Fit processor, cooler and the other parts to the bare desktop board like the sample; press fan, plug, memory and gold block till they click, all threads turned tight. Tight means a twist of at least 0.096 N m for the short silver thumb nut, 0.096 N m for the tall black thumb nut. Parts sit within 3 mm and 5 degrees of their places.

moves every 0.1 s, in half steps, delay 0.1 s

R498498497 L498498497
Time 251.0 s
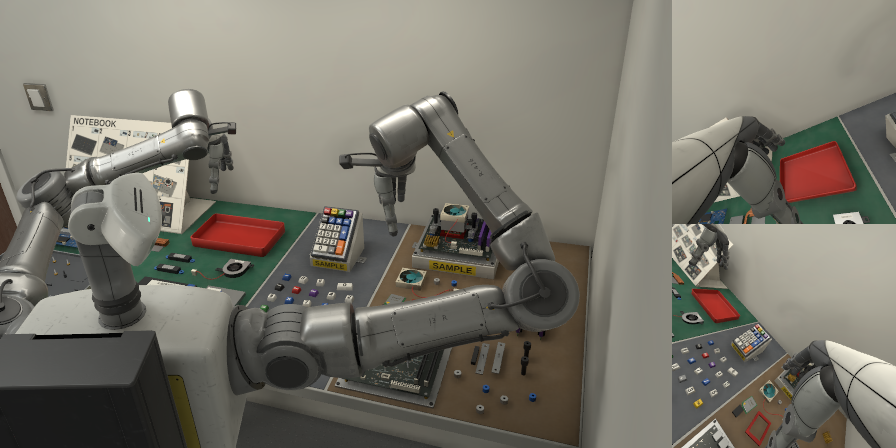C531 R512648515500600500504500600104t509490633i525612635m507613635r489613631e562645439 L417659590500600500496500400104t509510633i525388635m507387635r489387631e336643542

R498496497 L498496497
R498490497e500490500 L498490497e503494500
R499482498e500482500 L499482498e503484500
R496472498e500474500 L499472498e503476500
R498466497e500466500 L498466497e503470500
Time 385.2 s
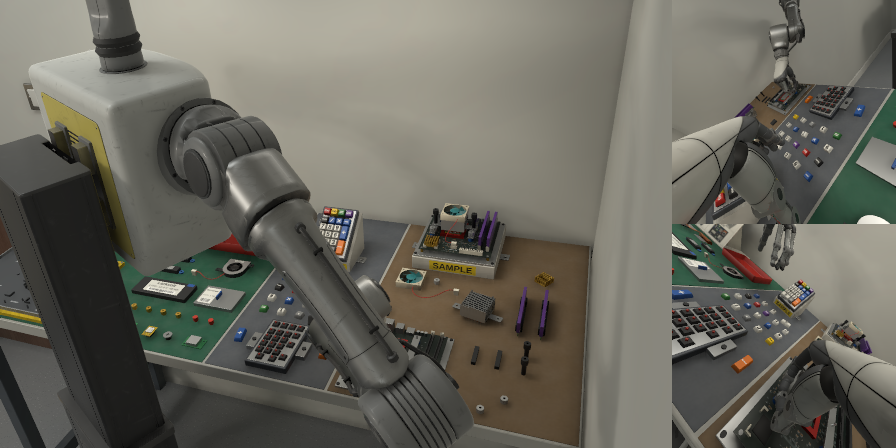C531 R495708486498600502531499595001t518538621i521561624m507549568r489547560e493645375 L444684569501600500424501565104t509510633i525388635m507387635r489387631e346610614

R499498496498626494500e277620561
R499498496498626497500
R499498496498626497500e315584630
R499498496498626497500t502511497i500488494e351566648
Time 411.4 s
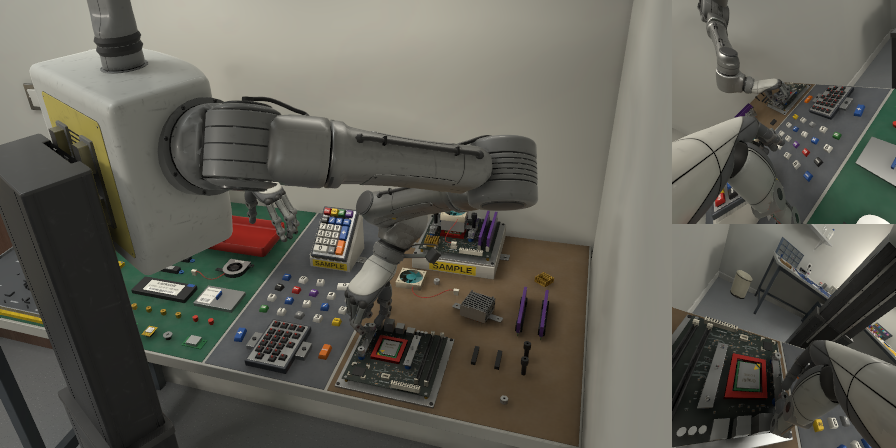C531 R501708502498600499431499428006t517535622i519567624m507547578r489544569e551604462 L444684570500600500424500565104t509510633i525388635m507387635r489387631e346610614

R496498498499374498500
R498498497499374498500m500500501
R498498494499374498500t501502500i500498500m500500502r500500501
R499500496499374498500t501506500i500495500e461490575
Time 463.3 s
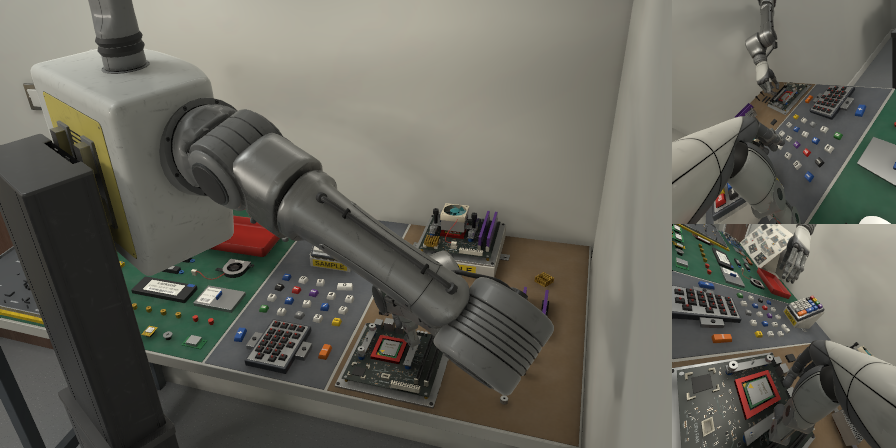C531 R517702489501600501466499594015t516529622i517573624m506547580r489544571e531616386 L444684570500600500424500565104t509510633i525388635m507387635r489387631e346610614

R538492470500430503500t500501500e576392584
R539492472498432501500
R539494469498420501500
R542494462498402501500
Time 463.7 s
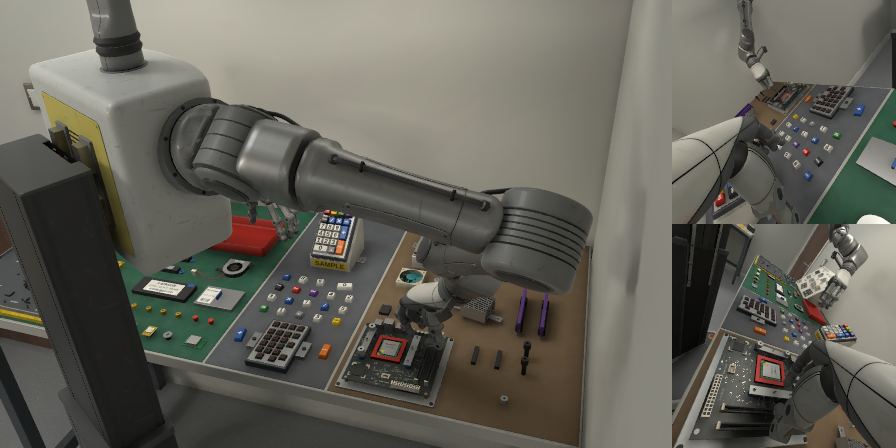C531 R525701483500600501426499567014t516530622i517573624m506547580r489544571e546595400 L444684570500600500424500565104t509510633i525388635m507387635r489387631e346610614

R547494459500390503500
R551496455497386502500e522516568
R554502456496386501500e523514575
R557508456497386500500e518514569
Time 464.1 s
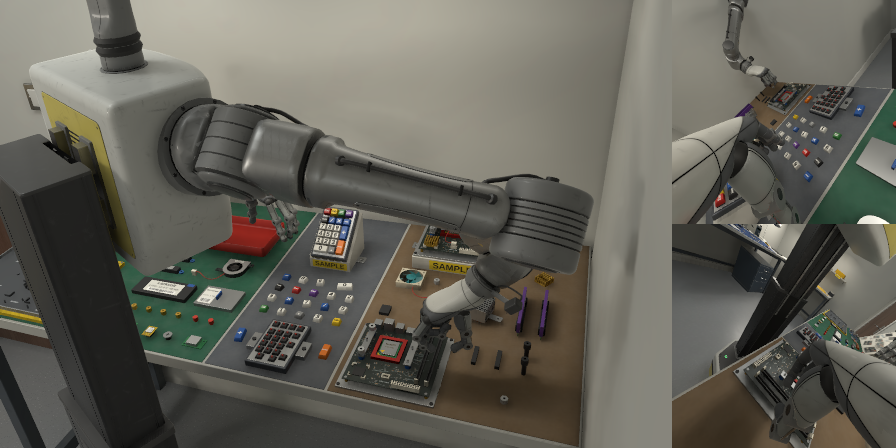C531 R535701474499600501400499498014t516530622i517573624m506547580r489544571e550596410 L444684569500600500424500565104t509510633i525388635m507387635r489387631e346610614

R557514453497386500500e512514558
R560518449496386498500e509512546
R558522448496386498500e506512535
R560528449498390497500e503510520
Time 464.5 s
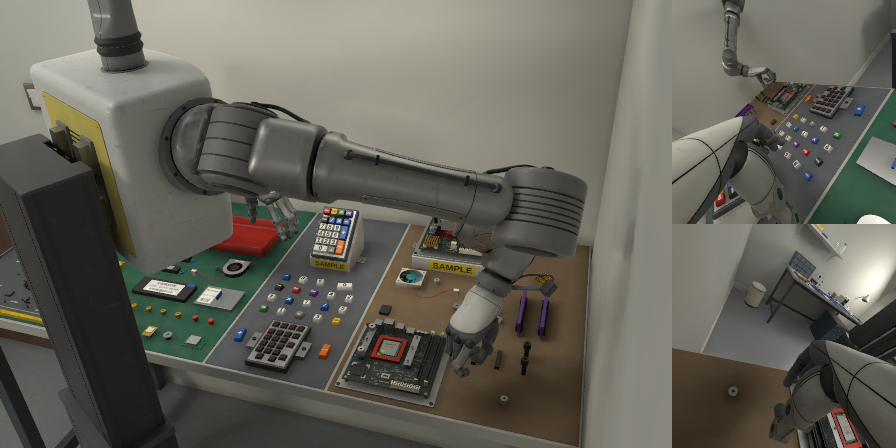C531 R547704464498600500431499427014t516530622i517573624m506547580r489544571e552598420 L444684570500600500424500565104t509510633i525388635m507387635r489387631e346610614

R553526454498404497500e502502513
R542520462499424498500e502496506
R525514477499452498500
R510512490499478498500
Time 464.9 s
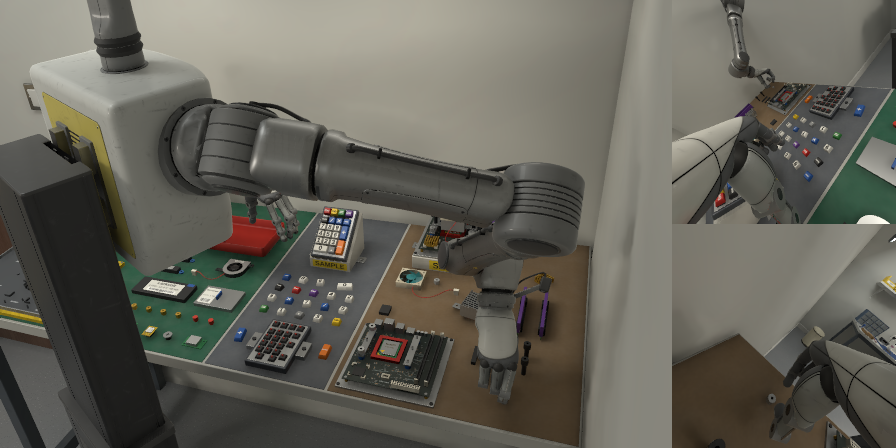C531 R557709456499600498485498401014t516530622i517573624m506547580r489544571e553598423 L444684570500600500424500565104t509510633i525388635m507387635r489387631e346610614

R500508497
R497504500
R497502500
hold
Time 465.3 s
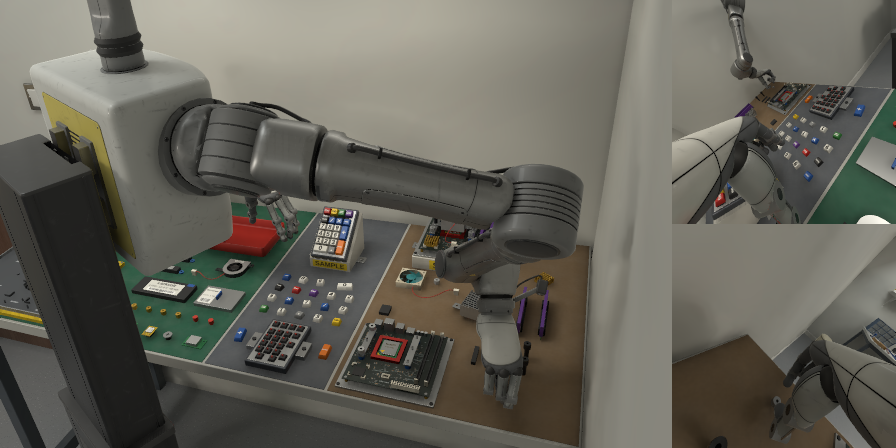C531 R558711455500600498490498401014t516530622i517573624m506547580r489544571e553599423 L444684570500600500424500565104t509510633i525388635m507387635r489387631e346610614

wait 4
R498498501
hold
hold
R497498500
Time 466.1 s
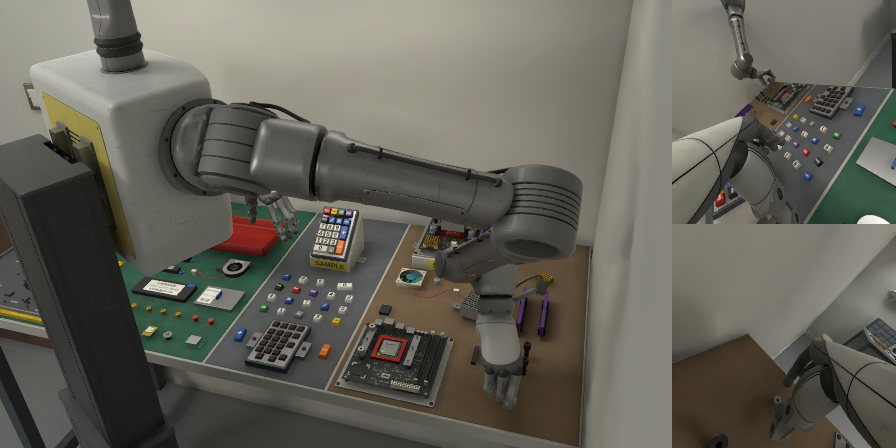C531 R558711456500600498490498401014t516530622i517573624m506547580r489544571e553599423 L444684570500600500424500565104t509510633i525388635m507387635r489387631e346610614

hold
R497500500
R496508498
R496516498
R497520500
R499518498
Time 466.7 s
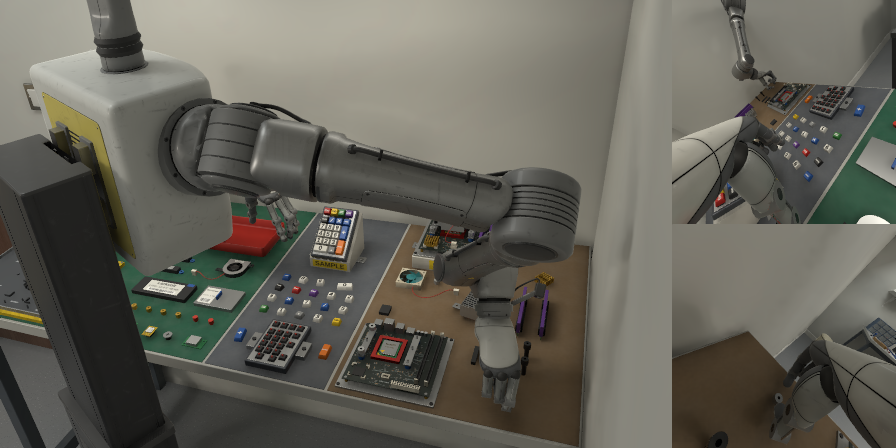C531 R557713456500600498490498401014t516530622i517573624m506547580r489544571e552600424 L444684570500600500424500565104t509510633i525388635m507387635r489387631e346610614

R499514498
R499510498t500503500
Rt501505500i501497500
Rt501505500
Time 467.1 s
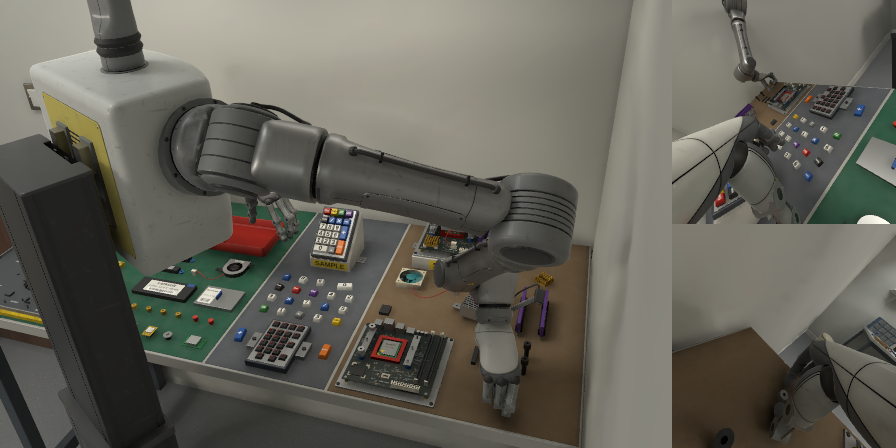C531 R557716456500600498490498401013t516531622i518574624m506547580r489544571e552603425 L444684570500600500424500565104t509510633i525388635m507387635r489387631e346610614

Rt501505500i500496500
Rt501505500i500496500
Rt501505500i500496500
Rt501505500i501495500
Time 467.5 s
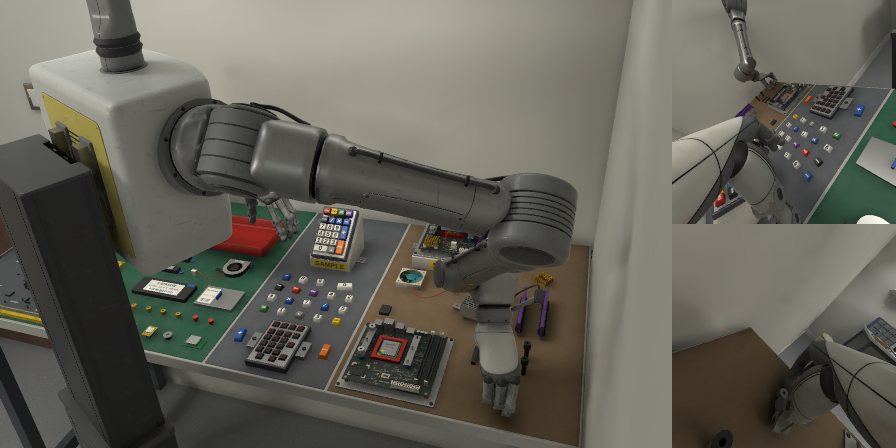C531 R557716455500600498490498401005t518538622i518571624m506546580r489544571e552603425 L444684569500600500424500565104t509510633i525388635m507387635r489387631e346610614

R498502501502498499500t501505500
Rt501505500i501494500
Rt500501500i500499500
Rt500503498i500496498m500501499r500500499
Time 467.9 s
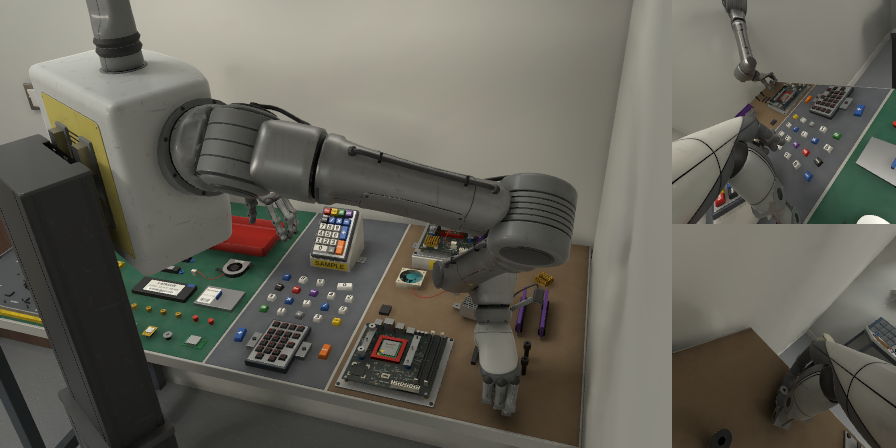C531 R557716455500600498491498400000t518543623i518569624m506546580r489544571e552603425 L444684570501600500424500565104t509510633i525388635m507387635r489387631e346610614

Rt501506497i501493497m500500497r500500497
R497498502t500506497i501492497m500500496
R491484504500496500500t500505498r500500497
R480466507500490500500t500505498i501494498m500500497r500500497
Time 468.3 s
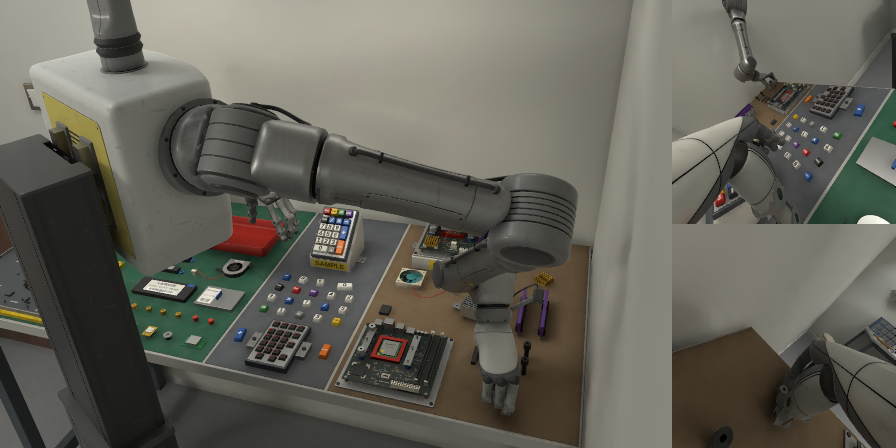C531 R557716456500600498491498400000t519544622i518568623m506547577r489544569e552603425 L444684570500600500424500565104t509510633i525388635m507387635r489387631e346610614

R462446515500478500500t500503499i501497499m500500497r500500497
R441436528500466500500t500502500i500498500m500500497r500500497
R419438542500452500500t500503499i500497499m500500497r500501497
R405450549500442500500t500504499i500496499m500501498
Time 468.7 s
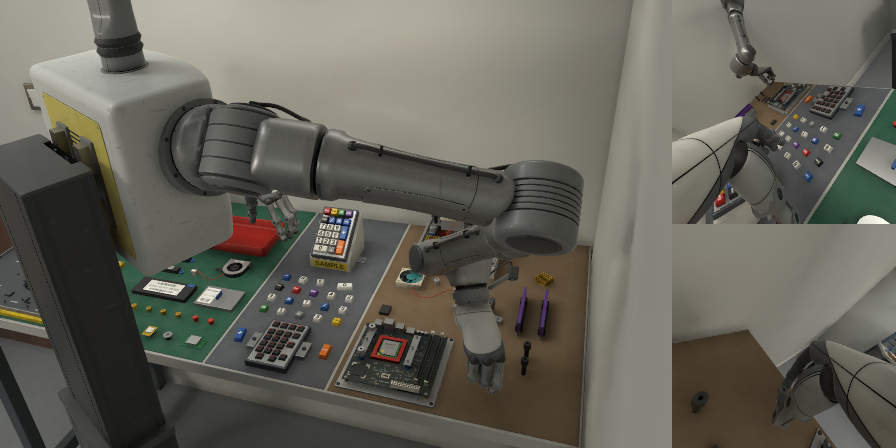C531 R548705460501600498509498400000t518543622i518568624m507547573r489544565e553598424 L444684569500600500424500565104t509510633i525388635m507387635r489387631e346610614

R398474554500438500500t500504498i501495498m500501498r500501498
R398496554500440500500t500505498i501494498m500501498r500501498e502530588
R406510548498444501500t500506498m500501497e499532600
R421514540498452501500t500506498i501494498r500501498e493532592
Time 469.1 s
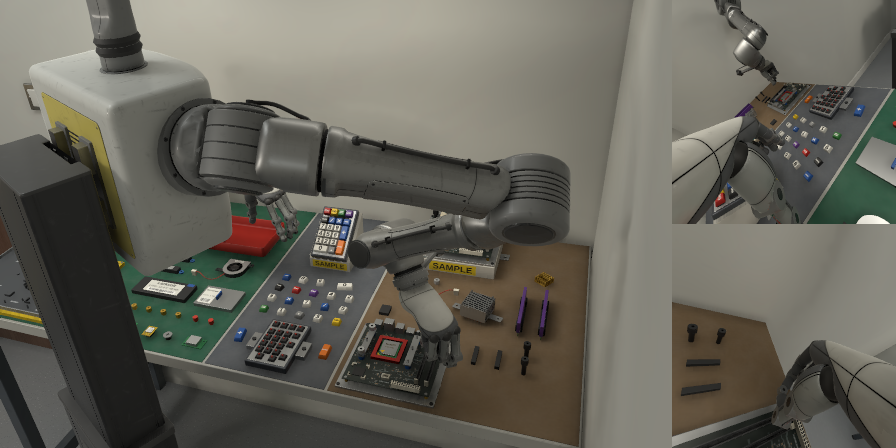C531 R526701472502600498554498416000t518543622i518567623m507548570r489546562e554602440 L444684570500600500424500565104t509510633i525388635m507387635r489387631e346610614

R435516530500462500500t500506498i501494498e490526581
R454514521501472502500t500506498e492510570
R475512510t500506498m500500499
R491510501500496500500t500506498
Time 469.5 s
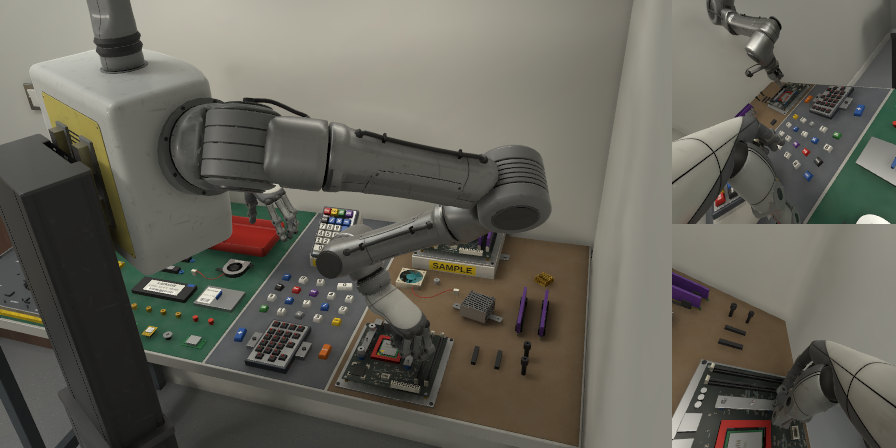C531 R517704477502600499570498429000t519544622i518567623m507549568r489546560e552606452 L444684570500600500424500565104t509510633i525388635m507387635r489387631e346610614

Rt500503499i501496499
R500504497t500502499i501497499m500499502r500499502
Rt499502499m500499504r500499503
Ri500497499r500499503
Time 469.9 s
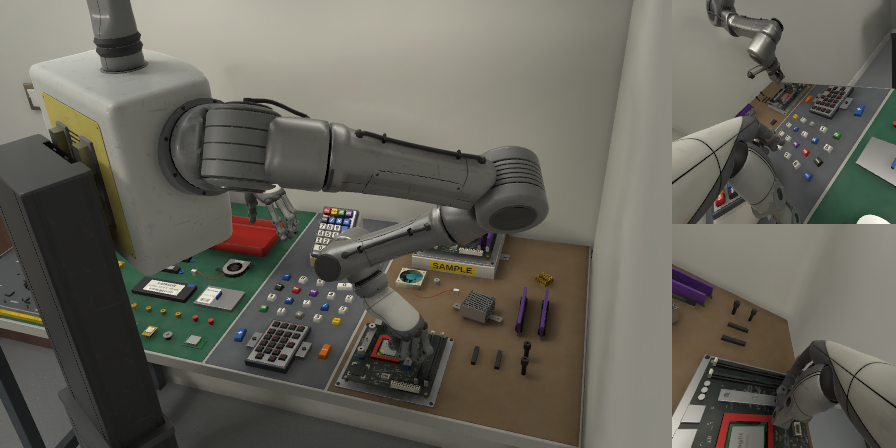C531 R516706477502600498570498429000t518543622i519568624m507548569r489546561e552607454 L444684570500600500424500565104t509510633i525388635m507387635r489387631e346610614

Rt500503499m500500503
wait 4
R500500497
hold
hold
